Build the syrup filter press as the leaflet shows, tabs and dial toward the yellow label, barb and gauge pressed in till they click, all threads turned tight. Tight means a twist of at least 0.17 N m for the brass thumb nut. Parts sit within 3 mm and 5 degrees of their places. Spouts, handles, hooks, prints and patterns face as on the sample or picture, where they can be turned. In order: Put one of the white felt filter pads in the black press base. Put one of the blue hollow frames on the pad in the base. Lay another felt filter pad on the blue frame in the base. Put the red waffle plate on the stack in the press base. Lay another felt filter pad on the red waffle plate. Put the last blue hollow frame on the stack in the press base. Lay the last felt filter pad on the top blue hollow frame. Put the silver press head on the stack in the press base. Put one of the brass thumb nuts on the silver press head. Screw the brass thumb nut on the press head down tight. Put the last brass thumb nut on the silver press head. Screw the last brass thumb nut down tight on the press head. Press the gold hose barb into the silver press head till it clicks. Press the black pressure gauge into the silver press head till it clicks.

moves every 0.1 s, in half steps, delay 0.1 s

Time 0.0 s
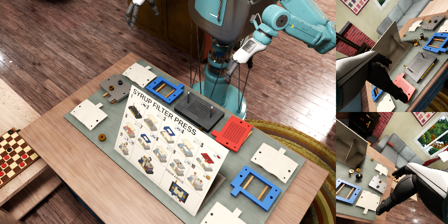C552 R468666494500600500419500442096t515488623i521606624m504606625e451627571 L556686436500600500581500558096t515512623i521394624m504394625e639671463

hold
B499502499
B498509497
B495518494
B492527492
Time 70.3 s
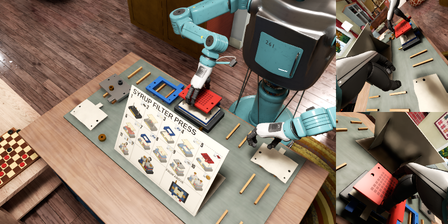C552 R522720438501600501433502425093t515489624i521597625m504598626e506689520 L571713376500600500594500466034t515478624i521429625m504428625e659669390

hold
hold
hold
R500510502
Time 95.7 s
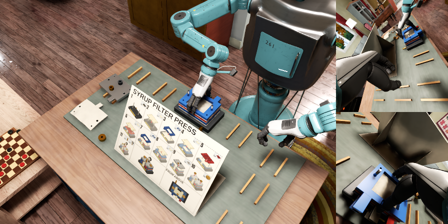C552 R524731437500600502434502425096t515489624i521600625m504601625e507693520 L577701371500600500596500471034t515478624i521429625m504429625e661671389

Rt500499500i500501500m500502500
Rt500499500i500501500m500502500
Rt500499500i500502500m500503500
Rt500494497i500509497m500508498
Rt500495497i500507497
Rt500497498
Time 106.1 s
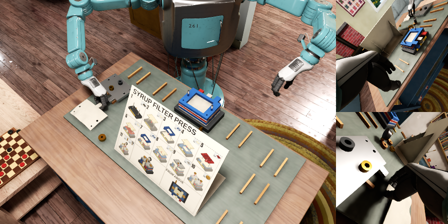C552 R413747452490599486575498434019t515529625i521562626m504563625e395673538 L597701429500600500587500550034t515478624i521429625m504429625e641671503

Ri500491497m500496499
hold
hold
R500484500i499491497
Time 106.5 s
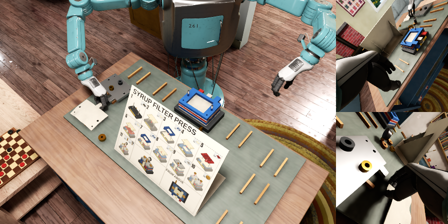C552 R413747452490599486575498434017t515530624i522562626m504563625e395673538 L597701429500600500587500550034t515478624i521429625m504429625e641671503

R500466500
R500448500
R500438500
R500426500
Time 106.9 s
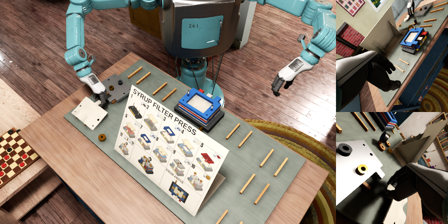C552 R413741452490599486575498434017t515530624i521562625m504563625e395672540 L597701429500600500587500550034t515478624i521429625m504429625e641671503

R500420500
R502430500
R508444504
R525448515
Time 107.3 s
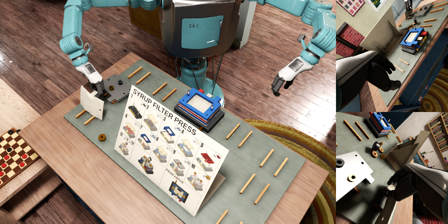C552 R413725452490599486575498434017t515530624i521562625m504563625e395670543 L597701429500600500587500550034t515478624i521429625m504429625e641671503

R547442526498500500500
R573432535498500502500e501488528
R593424540e501492520
R605420538498500502500e500500506
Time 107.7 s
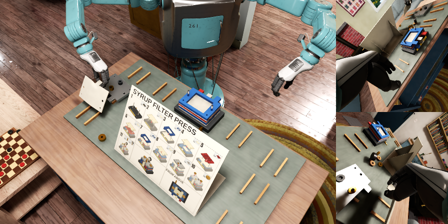C552 R423713457489598485575498434017t515530624i521562625m504563625e395667548 L597701429500600500587500550034t515478624i521429625m504429625e641671503

R609424534496500502500
R613426528496500504500
R617432522496500504500t503514496m500495498
R624436515494500506500
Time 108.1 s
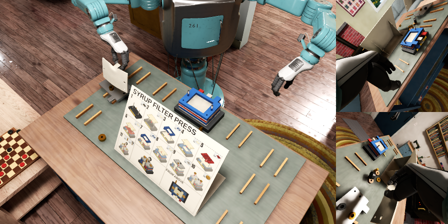C552 R445697464487598483575499434017t515530624i521562625m504563625e395668545 L597701429500600500587500550034t515478624i521429625m504429625e641671503

R626442509492500508500
R630452499488500510500e561512324
R632462491486500511500
R637480481483500515500
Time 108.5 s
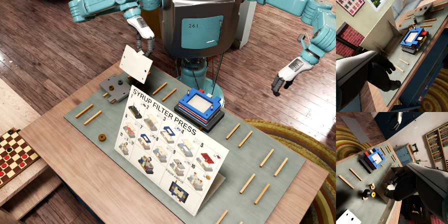C552 R470685466481595476575499434017t516530624i521562625m504562625e402672515 L597702429500600500587500550034t515478624i521429625m504429625e641671503

R637498473481500519500
R631524463477500521500e630468389
R624548457475500521500t500514496e621476419
R608574450477498521500e612504438
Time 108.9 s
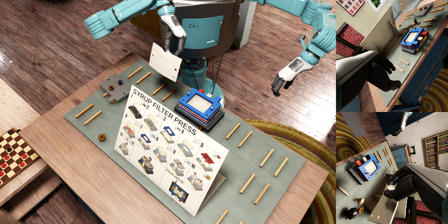C552 R498684460468588464575500433017t516530624i521562625m504562625e427667485 L597702429500600500587500550034t515478624i521429625m504429625e641671503

R594592450479498519500e602530452
R578604451481498517500e583544467
R564606454483498513500e569550479
R547596462488498510500
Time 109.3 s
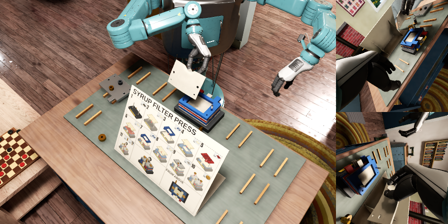C552 R517700449456576451574500433017t515530624i521562625m504562625e449670475 L597702429500600500587500550034t515478624i521429625m504429625e641671503

R535582469494498508500
R523556479
R512534488498498502500
R504518496
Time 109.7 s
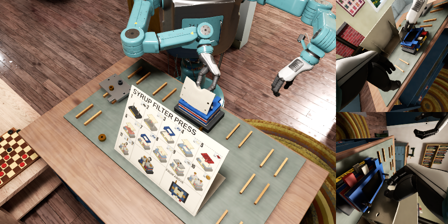C552 R525716443452570447575500434017t515530624i521562625m504562625e458679473 L597702429500600500587500550034t515478624i521429625m504429625e641671503

R502508498
hold
R500502500
hold
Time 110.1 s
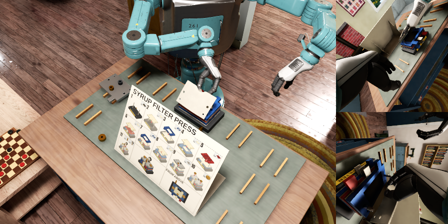C552 R526718442452569446575500434017t515530624i521562625m504562625e459680473 L597701429500600500587500550034t515478624i521429625m504429625e641671503

hold
hold
R504500502500498500500
R508502504
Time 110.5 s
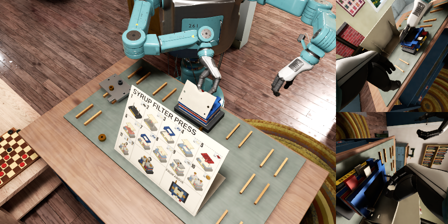C552 R526718442453569446575500434017t515530624i521562625m504562625e459680473 L597701429500600500587500550034t515478624i521429625m504429625e641671503

R512506510500498500500
R515512517
R517514521
R519516521
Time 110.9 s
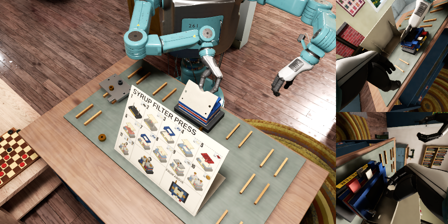C552 R528720444453569445576500435017t515530624i521562625m504562625e461681472 L597701429500600500587500550034t515478624i521429625m504429625e641671503

R519518519
R515520517
R511520514
R510520512e512506500
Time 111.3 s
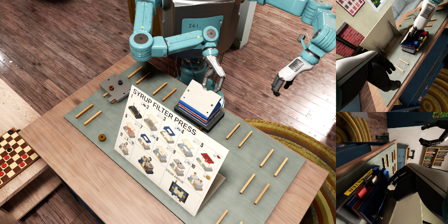C552 R532723448453569445576500435017t515530624i521562625m504562625e465684472 L597701429500600500587500550034t515478624i521429625m504429625e641671503

R506518510502500498500
R502514506
R502512500502500498500
R504506496
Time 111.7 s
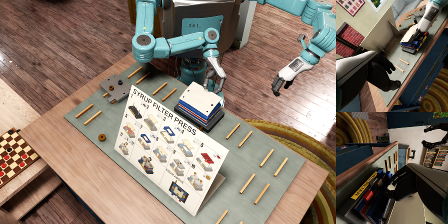C552 R533727450454570446576500435017t515530624i521562625m504562625e467685473 L597701429500600500587500550034t515478624i521429625m504429625e641671503

R500502498504500498500
R494502502504500496500
R496502500506500494500
R504500496508500494500
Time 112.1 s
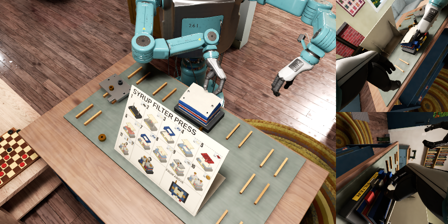C552 R533728450455572447576500435017t515530624i521562625m504562625e466686473 L597701429500600500587500550034t515478624i521429625m504429625e641671503

R504500498510500492500
R500502500512500488500
R498500502525500477500
R498496500535500469500
